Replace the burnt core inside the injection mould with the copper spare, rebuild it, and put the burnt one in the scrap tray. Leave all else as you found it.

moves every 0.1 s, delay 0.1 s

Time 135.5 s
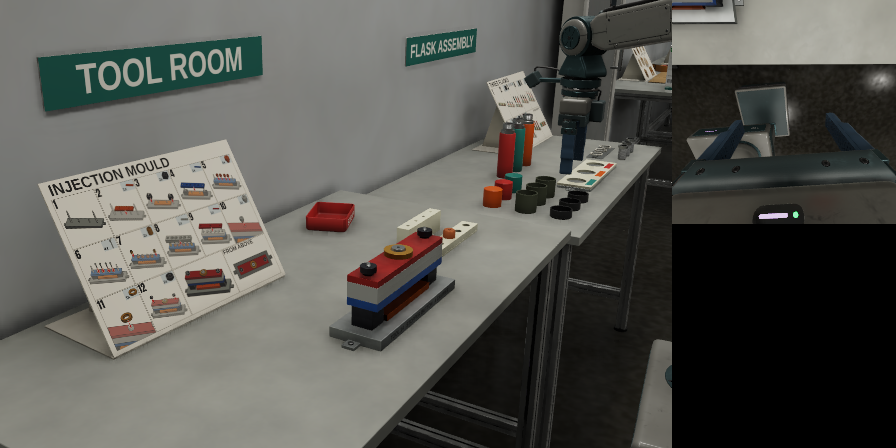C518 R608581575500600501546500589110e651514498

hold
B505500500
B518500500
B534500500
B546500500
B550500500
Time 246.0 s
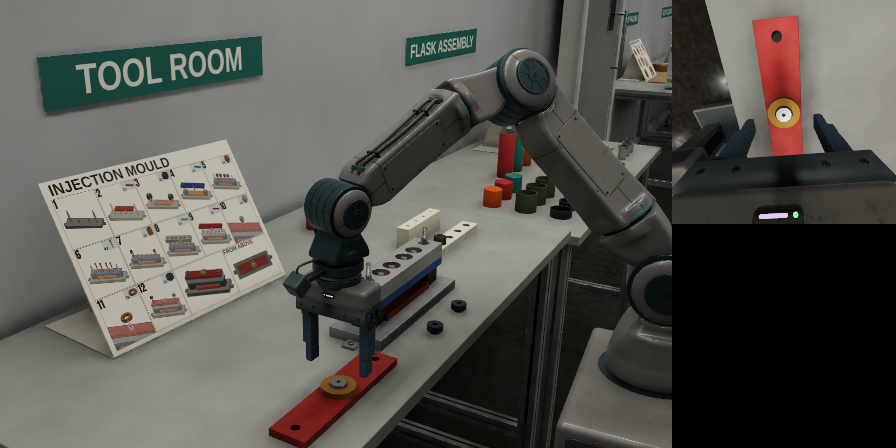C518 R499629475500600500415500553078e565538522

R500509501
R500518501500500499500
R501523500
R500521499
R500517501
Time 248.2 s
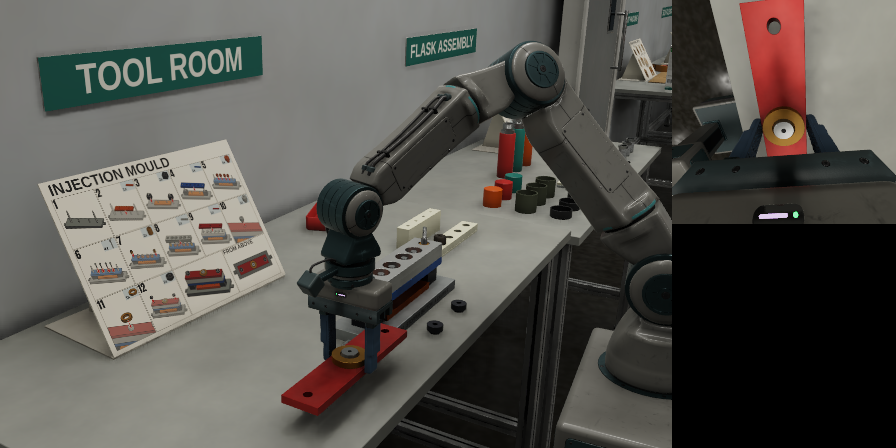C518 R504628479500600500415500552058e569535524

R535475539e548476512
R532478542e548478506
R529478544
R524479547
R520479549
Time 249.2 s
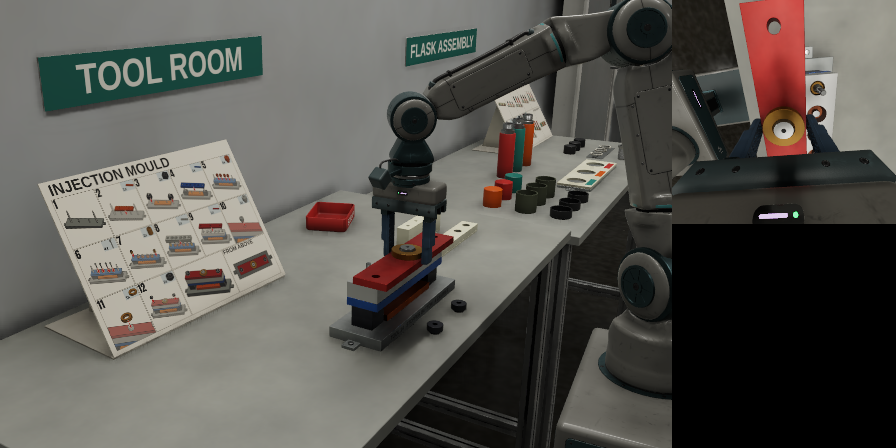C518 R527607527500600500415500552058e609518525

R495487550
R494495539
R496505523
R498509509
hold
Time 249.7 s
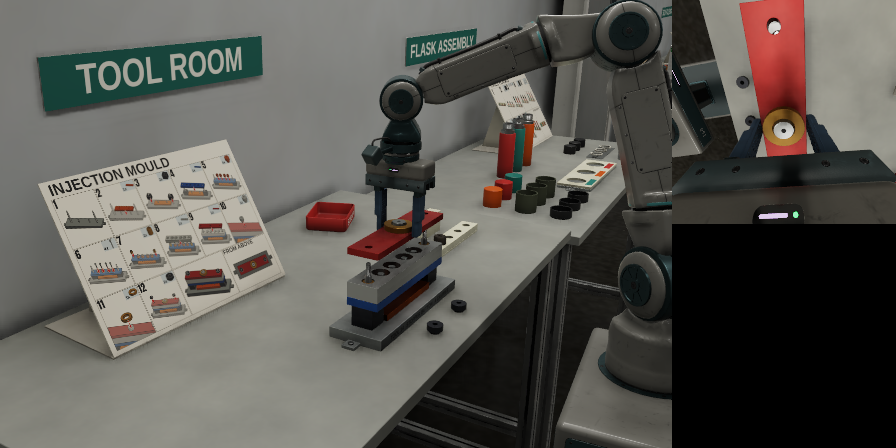C518 R526605546501600500415500552058e609520534

hold
R500498500
R500498500
R500499500
R501500500
R501501500
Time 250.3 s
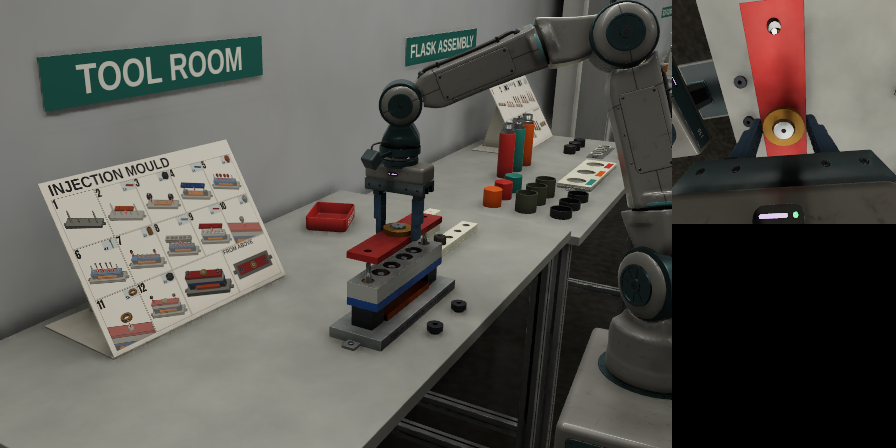C518 R525606547500600500415500552058e608521535

R501501500500501500500
R501502499
R501503499
R501503500
R500504500
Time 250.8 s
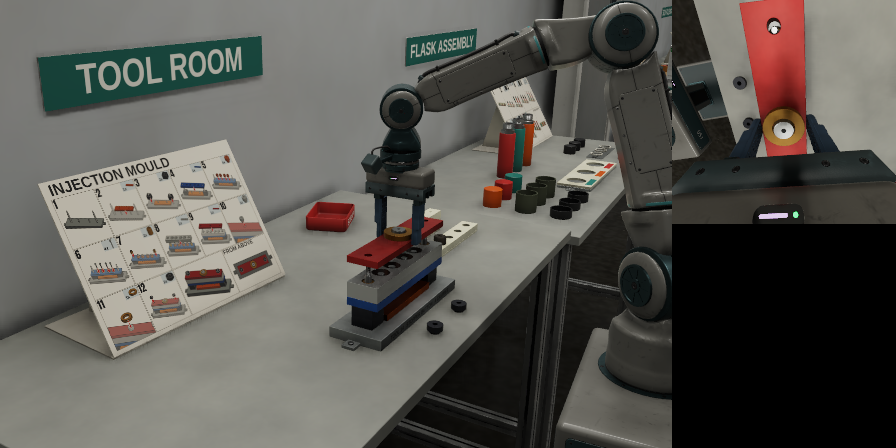C518 R526608546500600500415500553058e608521535

R500504500
R500504500
R501503500
R501503500
R500503500e500502506
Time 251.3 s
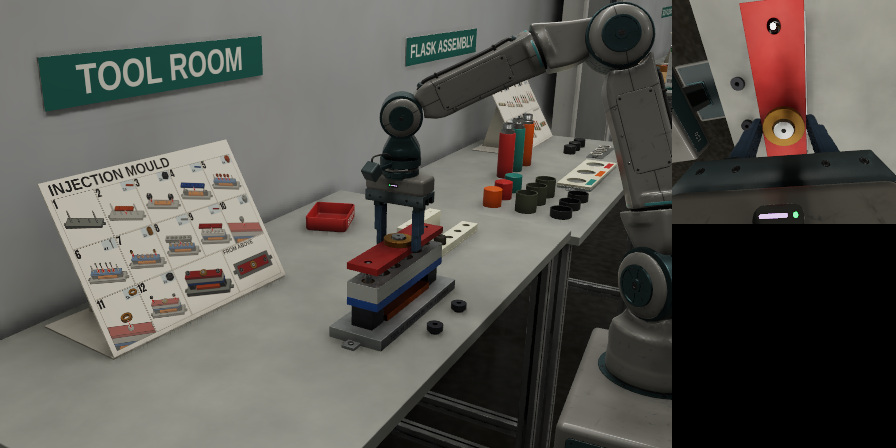C518 R526611547500600500415500553058e607521536

R500503500e499503506
R500504500
R501504499
R501503499
R500503500
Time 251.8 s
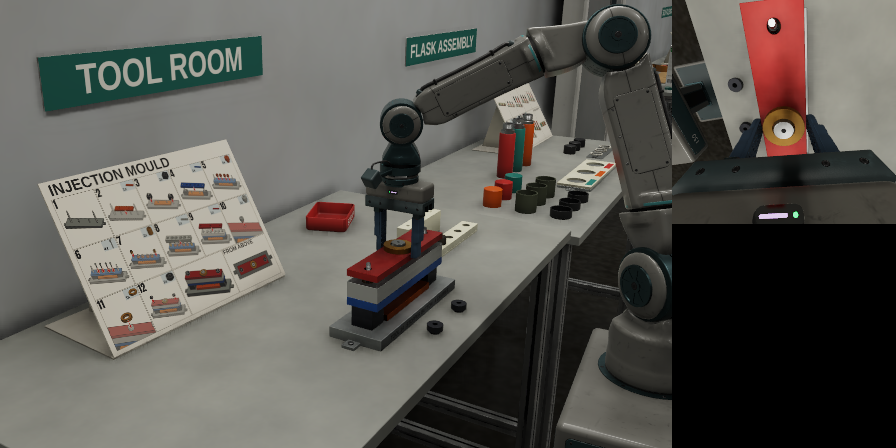C518 R526614547500600500415500553058e606522538

R500503500
R500504500
R500502500
R500501500
hold
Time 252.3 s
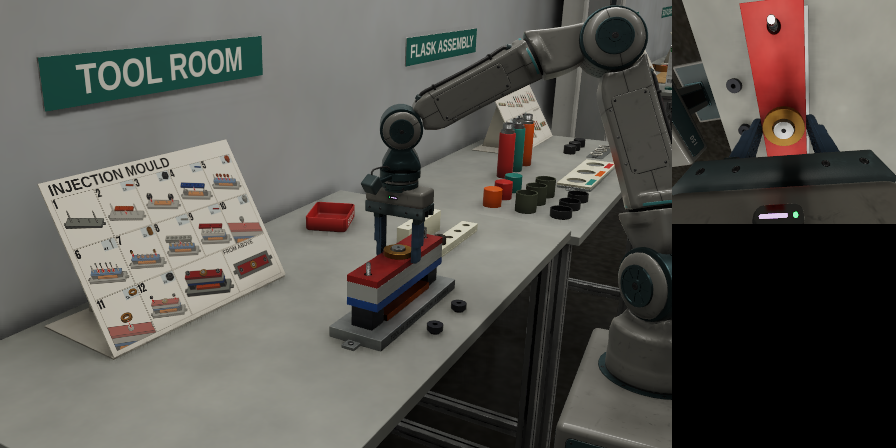C518 R526616547501600500415501553058e606523539

hold
R500498500500500500500
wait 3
R500500500500500500516
R500501500
R501502500
hold
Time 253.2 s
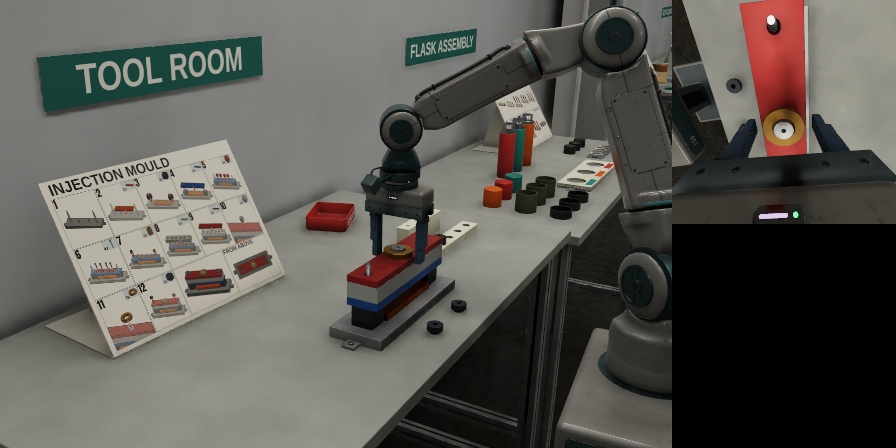C518 R526616546501600500415500553074e605523539

R500498500
R500491500
R503483497500506500500
R509477487500522501500
R517477475500536500500
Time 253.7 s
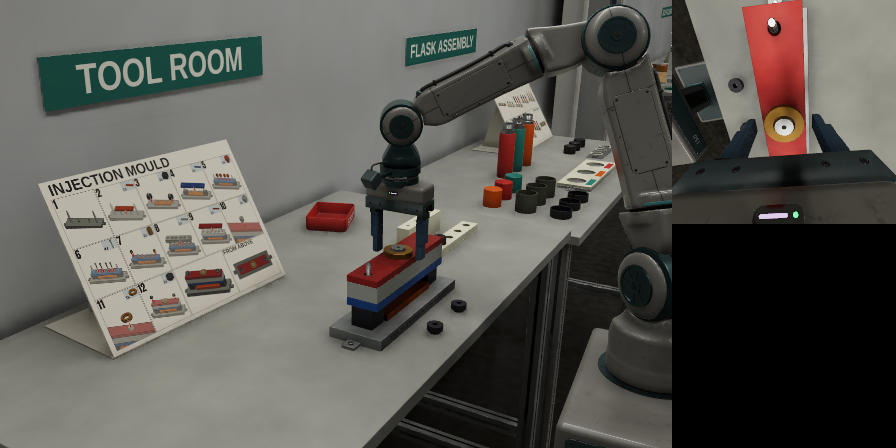C518 R526612546500600500419500559074e608520533

R525485464500545500500
R527501461500549499500
R524522466500550499500
R517540476500550499500
R510549486500550500500
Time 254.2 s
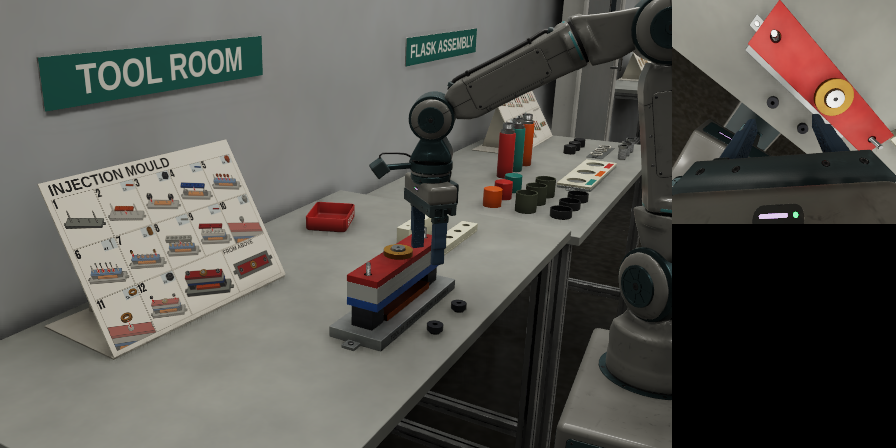C518 R537611529500600501481499598074e615515513

R505548492499546500500
R502540496499536500500e482507528
R501527499500525500500e486506521
R501512499500513500500e493503509
hold
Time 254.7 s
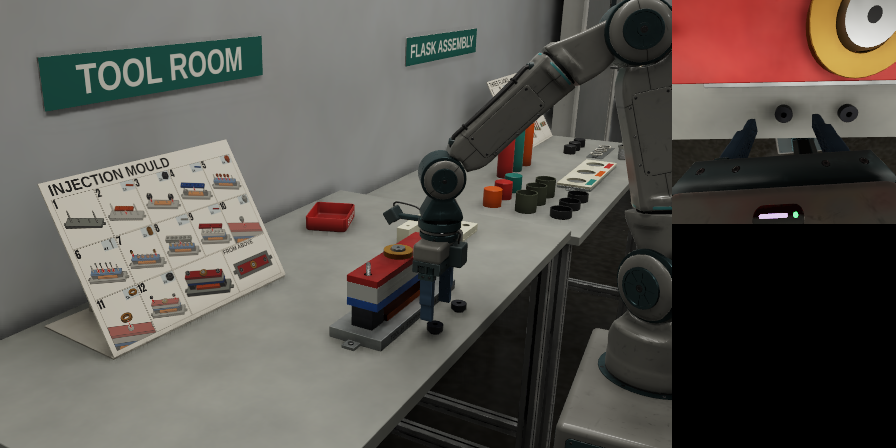C518 R540632525500600500550500587074e608518523

R500500500
hold
R500502501500499500462
R500508500
R500515500500500500500
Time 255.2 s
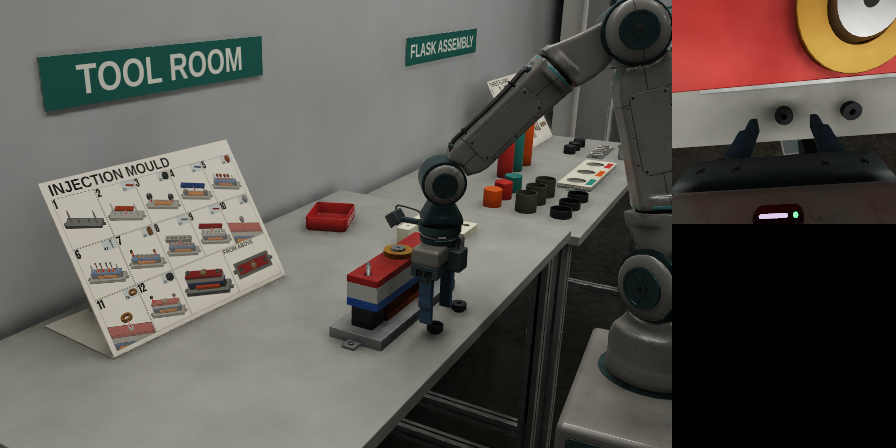C518 R540633525500600500553500585053e607518524

R500519500
R500517500
R500509500
hold
hold
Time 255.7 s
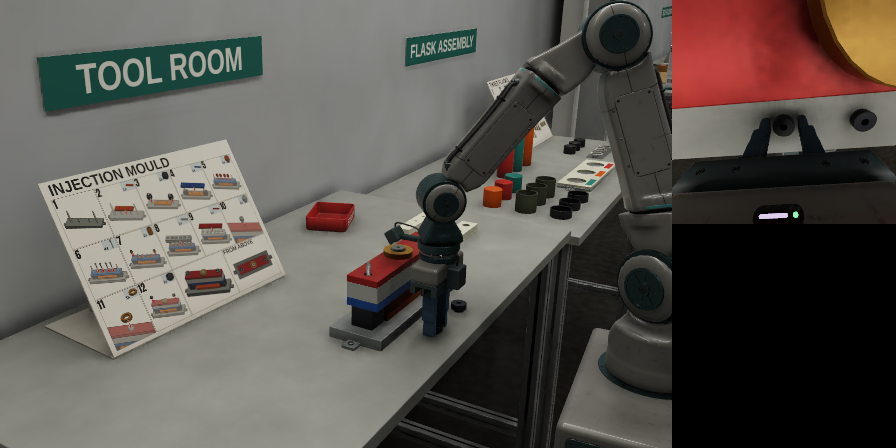C518 R540641525500600500553500585036e602520529

hold
R500500500500500500486
hold
hold
hold
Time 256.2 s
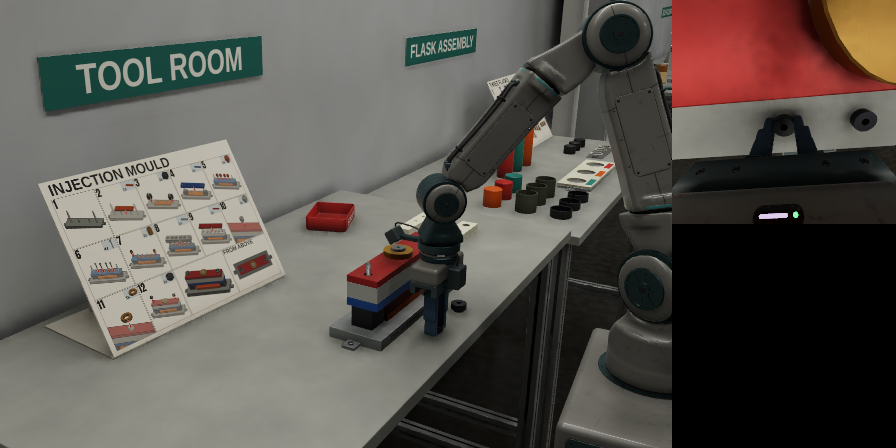C518 R540641525500600500553500585025e603520529

hold
R500498500
R500494500
R499480500
R497465500500497500500
R495459500500482500500
R492461500500463500500
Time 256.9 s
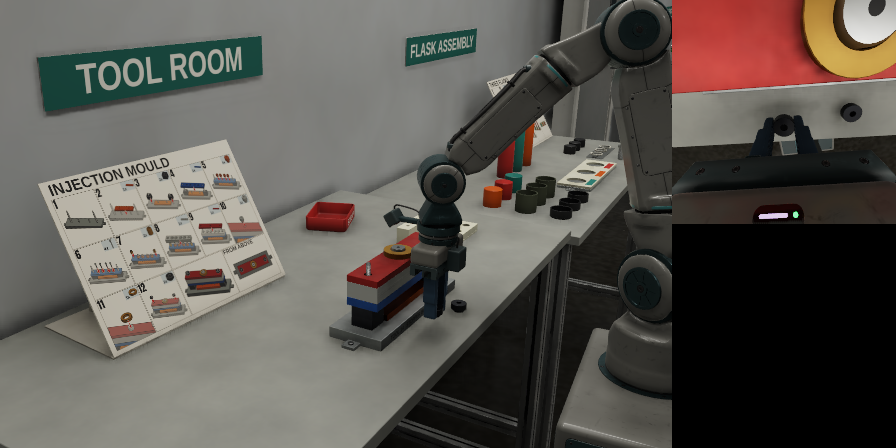C518 R539631525499600500549500587025e607518524

R491469500500450500500
R491476499500445500500
R491481499500444500500e502500506
R490483500500444501500e501501510
R489484500500444501500
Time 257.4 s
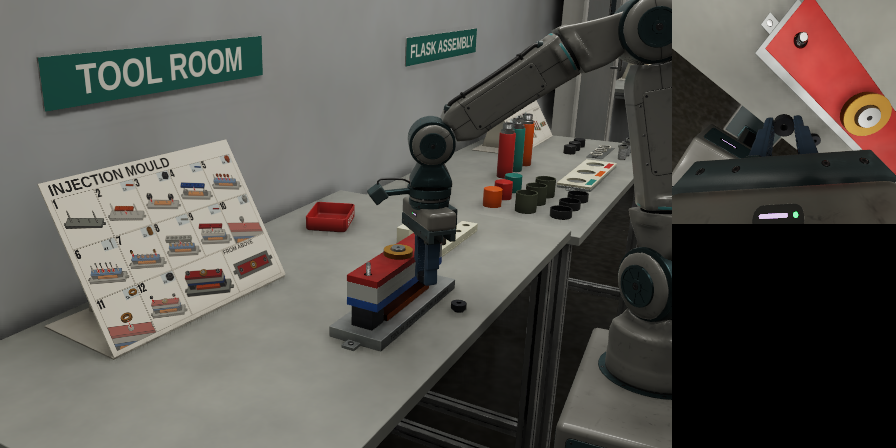C518 R535616525500600500461500592025e612516520

R488484499500444501500
R487485499500444500500
R487486500500445500500
R485487500500445500500e492511535
R484487499500444501500e490515539
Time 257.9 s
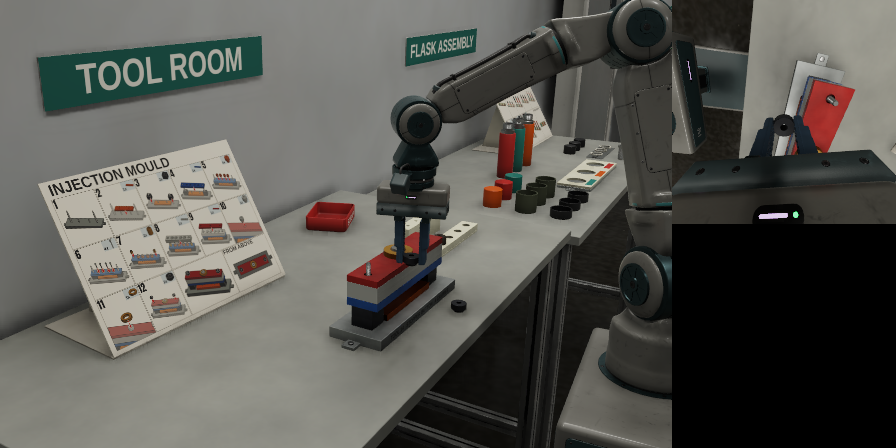C518 R528609525500600500401500516025e611518529

R484488500500444501500
R484489499500445501500
R483489499500445500500
R483490499500444500500
R482492499500444501500
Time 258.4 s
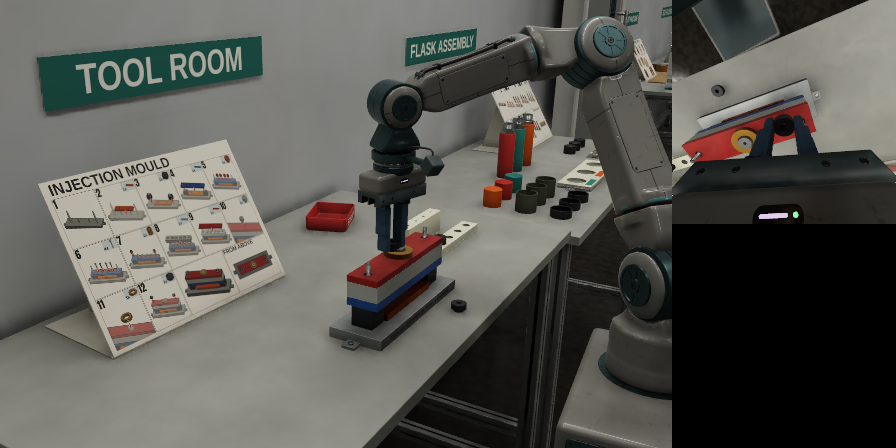C518 R520603524500600500434500424025e603528549

R482495498500445501500
R483502499500446500500
R486509499500447500500
R492512500500456500500e482527522
R497511500500468501500e486528522
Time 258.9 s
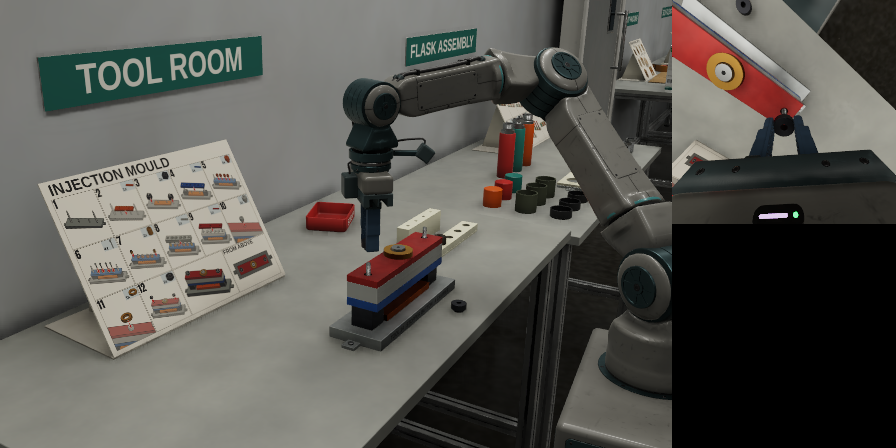C518 R511603524500600500526500403025e591541562

R499507500499482501500e491522517
hold
hold
hold
hold
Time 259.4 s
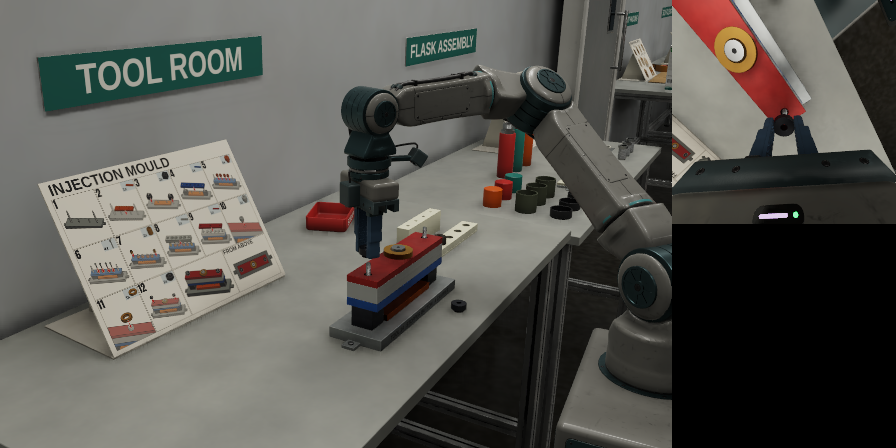C518 R511606524499600500547500412025e587550569

R500501500e498503502
R501502500e496507504
R500503500e495509505
R500503500e495509505
R500503499e496507504
R500504500501500500500
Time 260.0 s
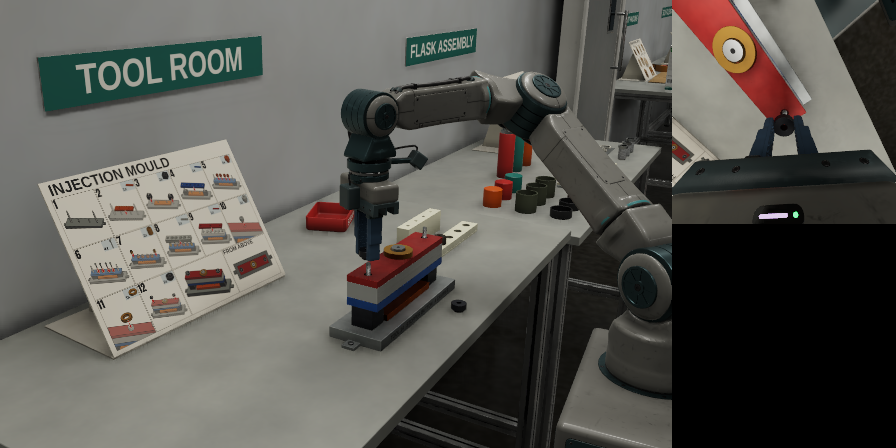C518 R511607523500600500547500412025e585553571

R500504500
R500505500
R500505500
R501505500
R501507500
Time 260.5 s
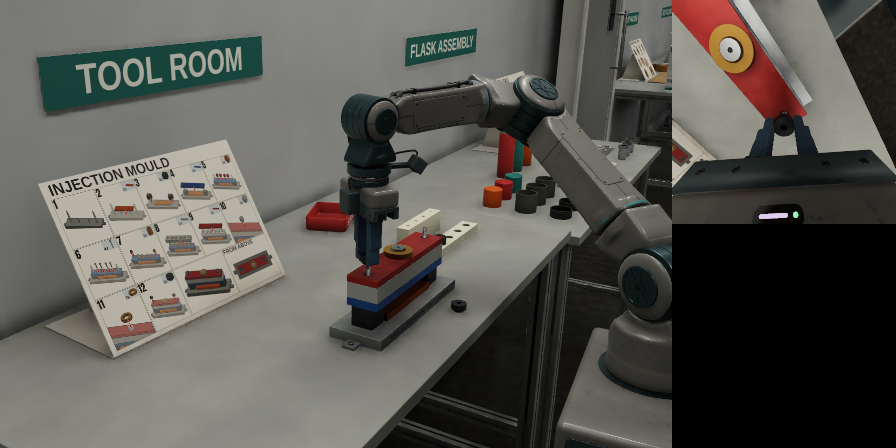C518 R511608523499600500547501412025e585554571

R500500500
hold
hold
hold
hold
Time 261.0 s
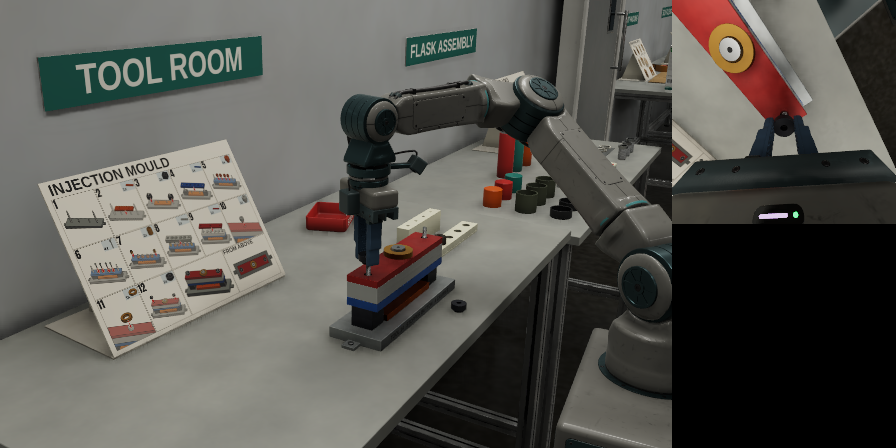C518 R511609523500600500547501412025e585554571

hold
R501495501
R501491501
R500492500
R500497500
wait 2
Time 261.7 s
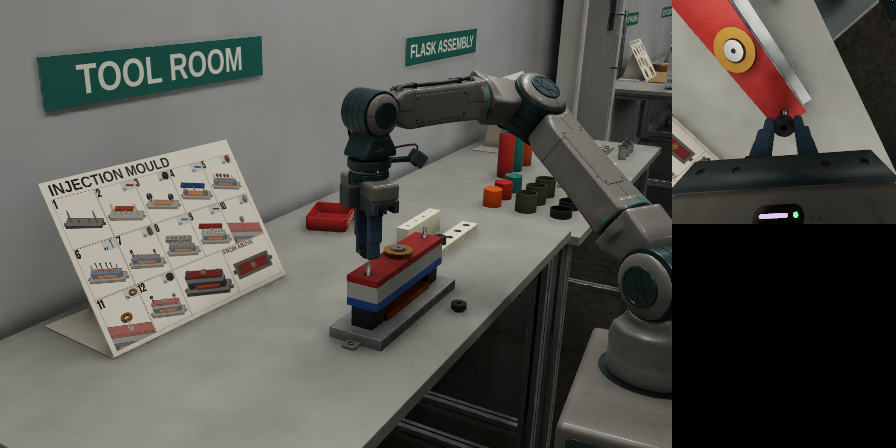C518 R511606523500600500547500411025e585553571

R500500500
R500501500
R500503500499500499500
R500504500
R499504500
R500504500
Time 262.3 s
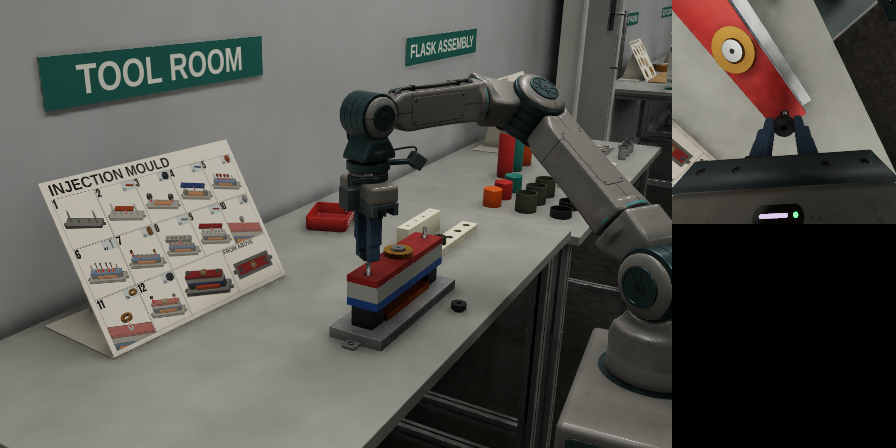C518 R511607523501600499547499411025e585554571

R500505500
R500505500
R500505500
R500506500
R499505500
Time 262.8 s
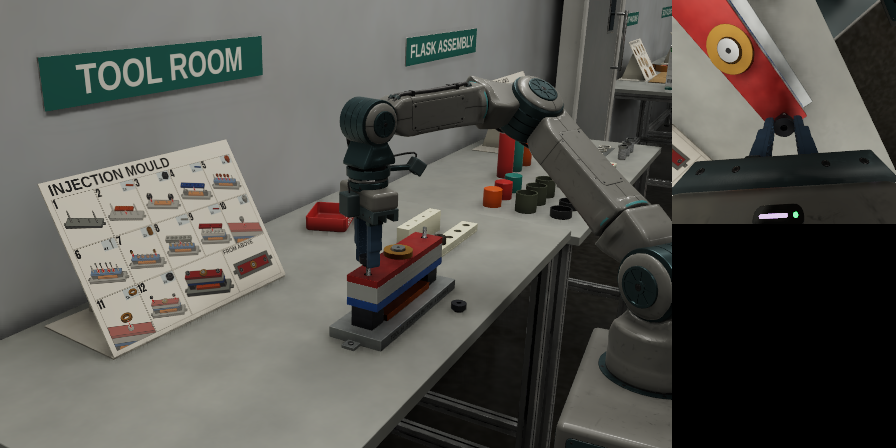C518 R511610523501600500547499412025e584554571

R499504500
R499504500
R499503500
hold
hold
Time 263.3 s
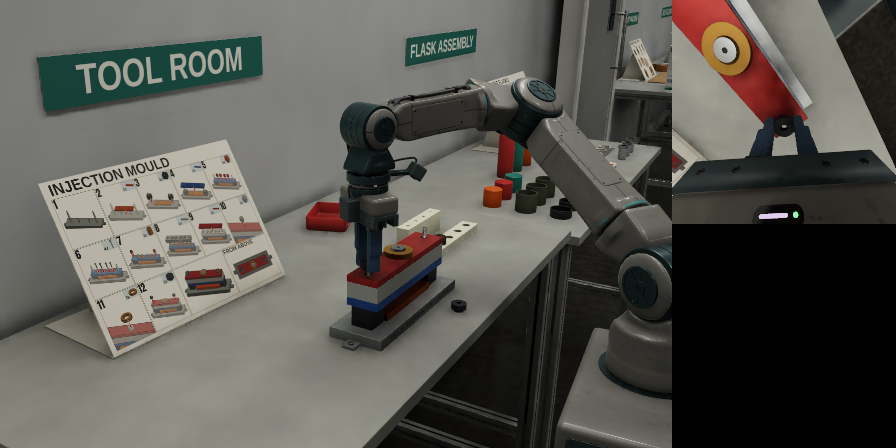C518 R511612523501600500547499412025e584555572

R499501500500524500500
R499501500501549500500e508480488
R499500500501560500500
R499500500500561500500
R499499500500562500500
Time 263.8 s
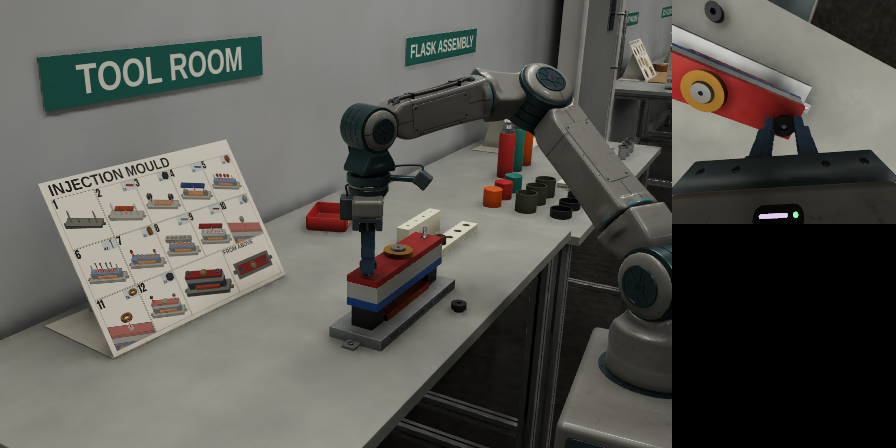C518 R511612523500600499472500404025e588546566

R499499500501562500500
R500499500501561499500e507477475
R500499500500561499500
R500500500500561500500
R500500500501561500500
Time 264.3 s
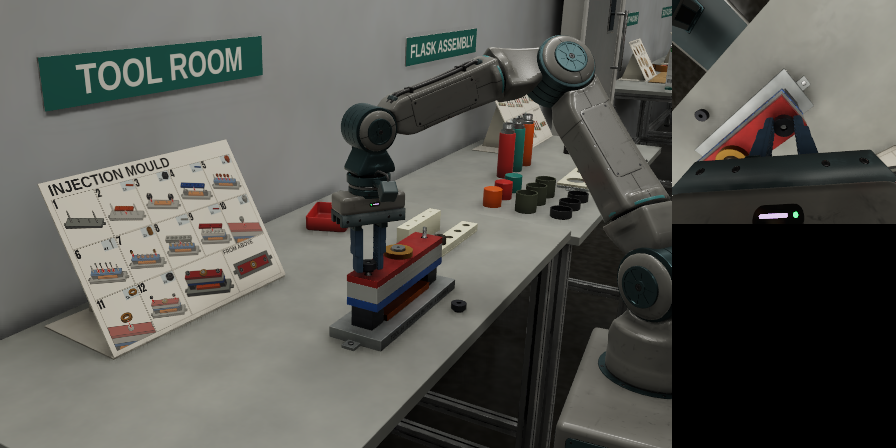C518 R511612524500600499401500483025e592534552

R500500500501561499500e503485475
R499499500500561499500
R499499500500561499500
R499499500500561499500
R499499500500561499500
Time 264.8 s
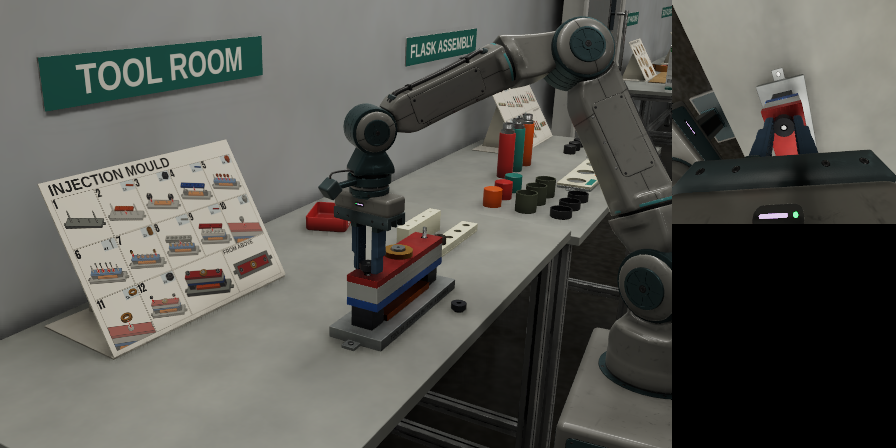C518 R511612524500600500432500573026e593527541

R499499500501561499500e500494482
R499499500501561499500
R499500500500560499500
R499500500500560499500
R499500500500561499500
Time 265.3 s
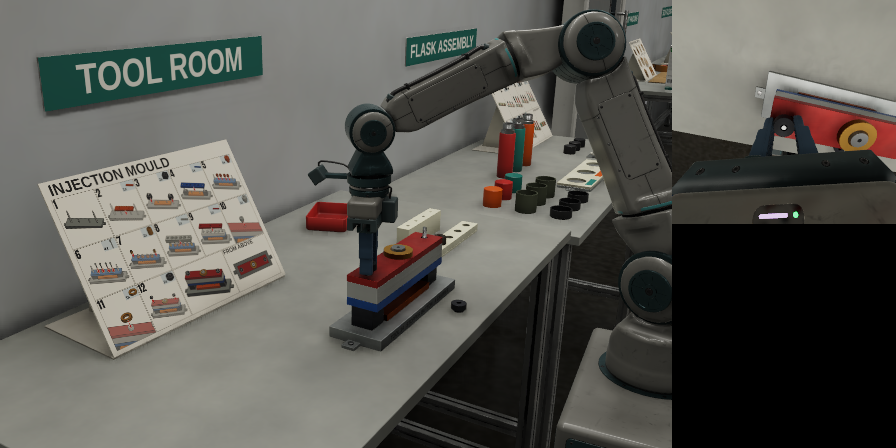C518 R511612524500600500534500594025e593524531

R499500500501561499500e500497489
R499500500501561499500
R499500500501561499500
R499500500501561499500
R500500500501561499500
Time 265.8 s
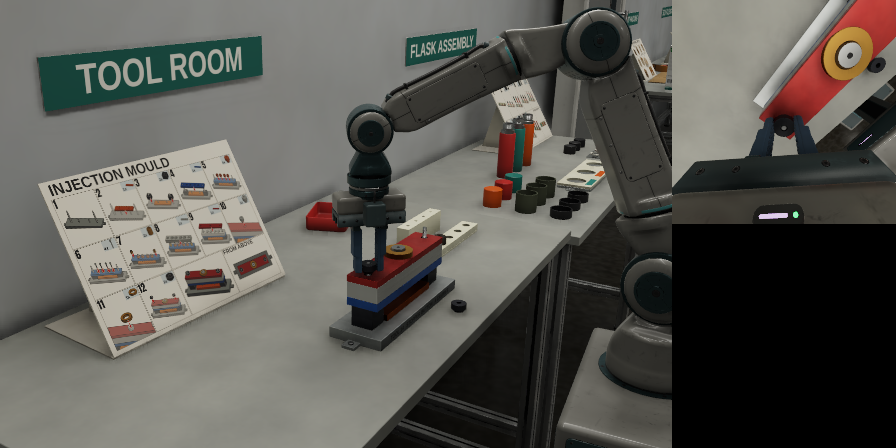C518 R511612524500600500600500500025e593522523

R500500500501561499500
R500500500501561499500e499499494
R500500500501561499500
R500500500500561499500
R500500500500557499500
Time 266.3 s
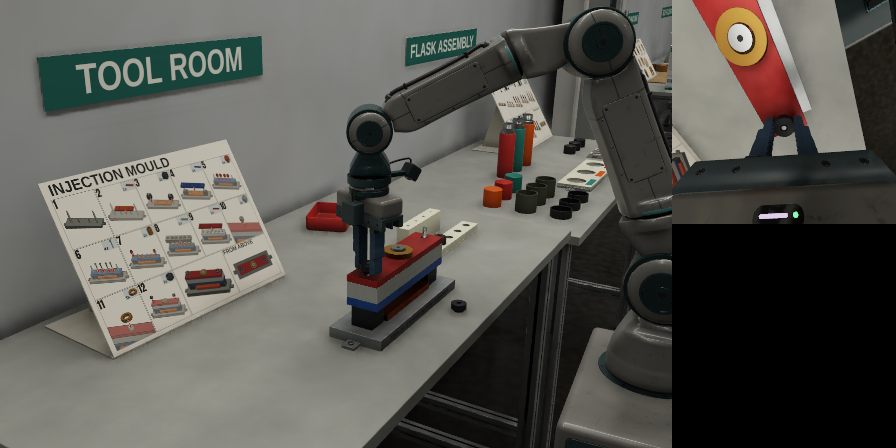C518 R511612524500600500555500416025e593521520

R500500500501536499500
R500500500500514500500
R500500500500503500500
hold
hold
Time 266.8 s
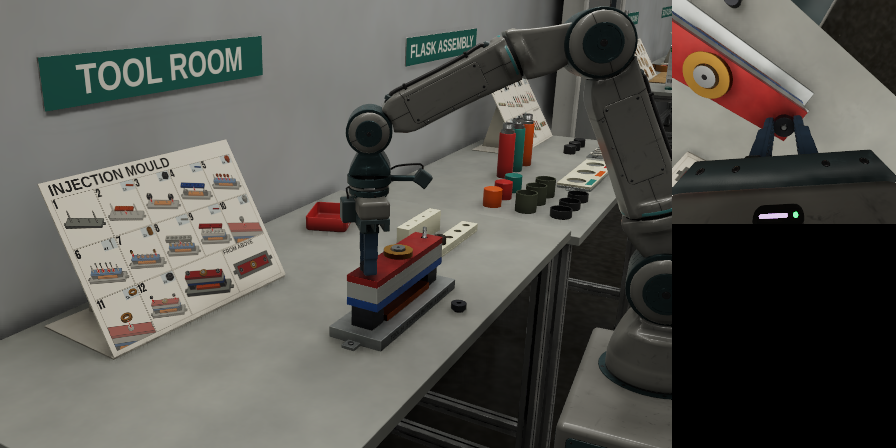C518 R511612524500600500514500401025e592521518

R500500500500475500514
R500500500500451500511
R500500501499440501500e501501510
R500500500499439501500
R500500500499439501500
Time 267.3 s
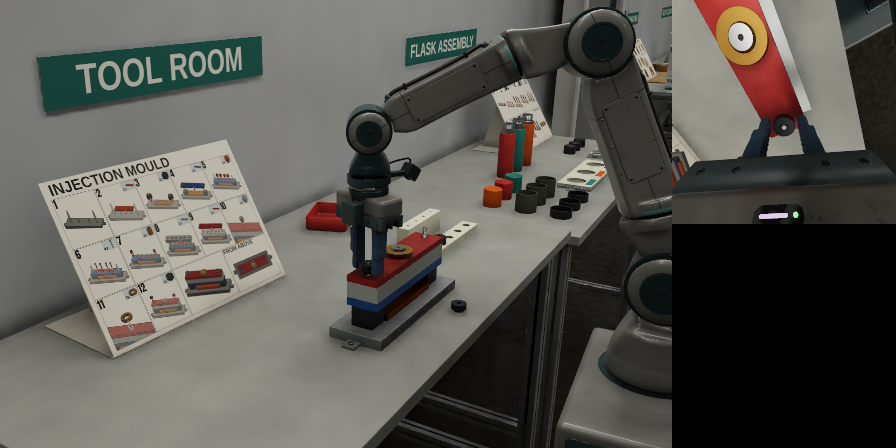C518 R511612524500600500572500431036e593521520

R500500499500439500500
R500500500500439500500
R500499500500439501500e501502512
R500499500499439501500
R500500501499439500500
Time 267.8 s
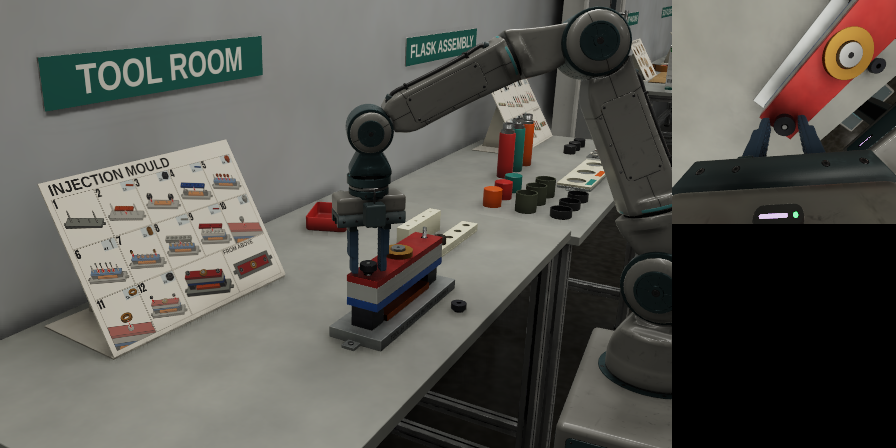C518 R511612523500600500594500534036e593522525

R500500500499439500500
R500499500500439501500
R500499500500439501500e501504515
R500500500500439501500
R500500501499439500500
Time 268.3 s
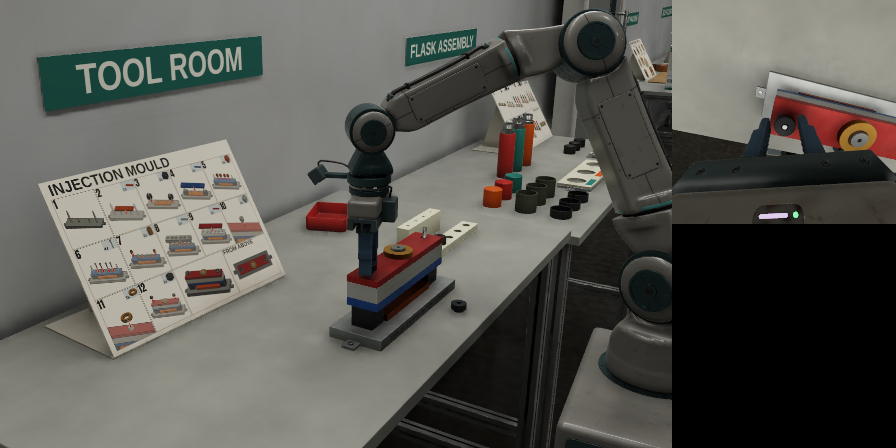C518 R511612524500600500501500600036e593524533

R500500500499439500500
R499500500500439501500e499509521
R500500500500439501500
R501499500500439501500
R500499500500439501500
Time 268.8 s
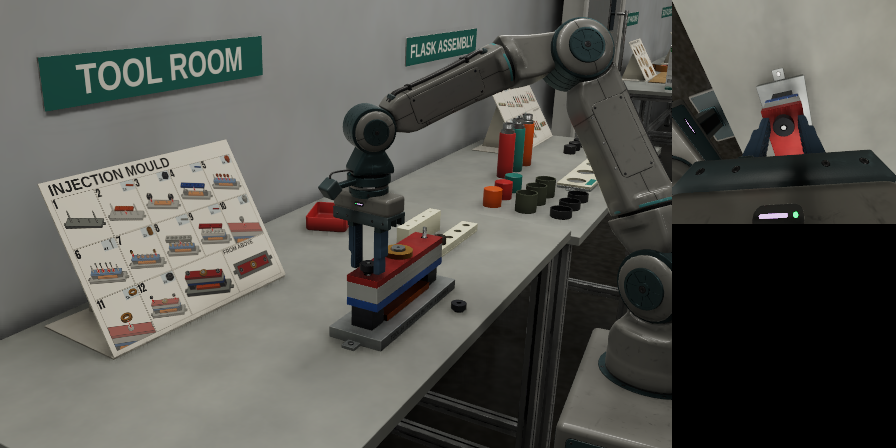C518 R511612523500600500417500555036e593528541

R500500500500439500500e496515528
R500500500499439500500
R499500501499439501500
R500500500500439501500
R500500500500439501500
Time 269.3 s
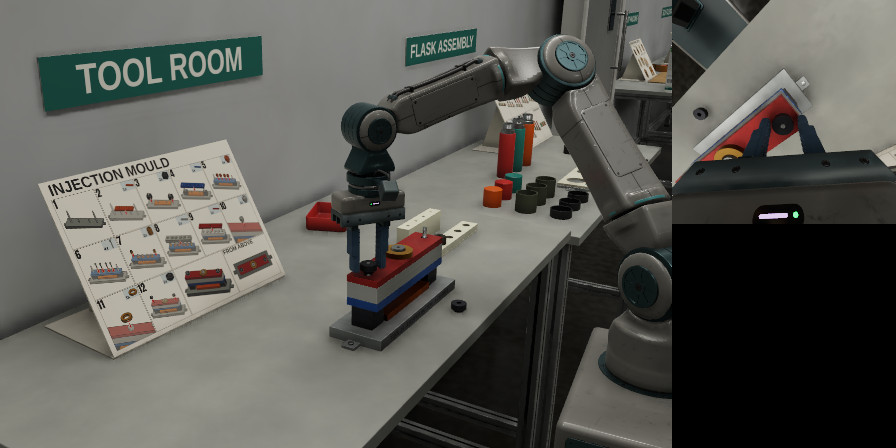C518 R511612524500600500413500450036e591536555

R500500500500440501500e492526526
R500500501500440501500
R500500500500439500500
R500500500500439500500
R500500500500443500500
